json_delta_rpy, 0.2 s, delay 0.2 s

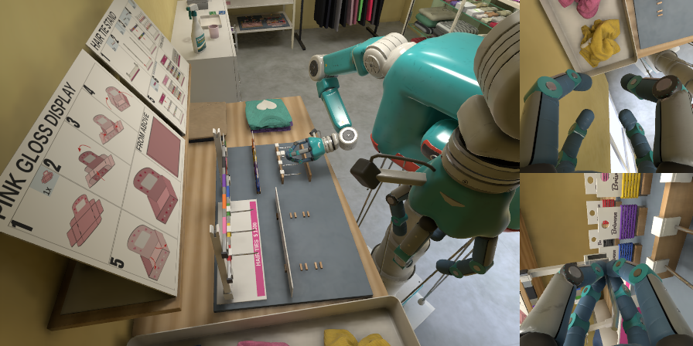R 230 -418 125, 83 -49 -28, 19 71 -68, 0, tips 0 -7 124, 7 0 123, 0 7 124, -7 0 124. L 502 141 552, 0 0 -100, 0 -100 0, 42, tips 0 28 123, 28 0 123, 0 -28 123, -28 0 123. Base. Camera 750 185 861, -37 -58 -72, -82 57 -3

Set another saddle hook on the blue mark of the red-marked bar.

{"right": {"position": {"x": 39.5, "y": 17.9, "z": 12.5}, "rotation": {"roll": -0.3, "pitch": -0.8, "yaw": -0.1}}}
